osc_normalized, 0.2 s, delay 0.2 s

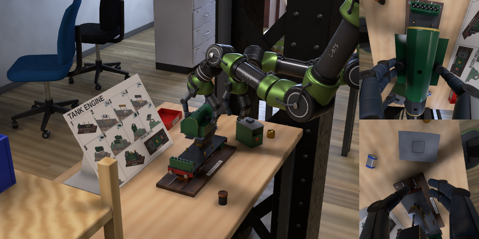R 556 -139 994, 0 -1 -100, -95 30 0, 37, tips 0 -27 146, 12 26 147, -12 27 147. L 609 40 1046, 1 0 -100, 100 3 1, 82, tips 0 49 145, 12 -50 147, -12 -50 147. Base. Camera -81 1423 1756, 44 -79 -42, -88 -48 -2

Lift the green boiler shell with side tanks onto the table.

[0.092, 0.233, 0.036, -0.004, -0.003, 0.136, 0.41, 0.000, 0.000, 0.000, 0.000, 0.000, 0.000, 0.000, 0.000, 0.000, 0.001, 0.289, -0.042, -0.003, -0.002, 0.226, -0.06, 0.000, 0.000, 0.000, 0.000, 0.000, 0.000, 0.000, 0.000, 0.000, 0.000, 0.000, 0.000]
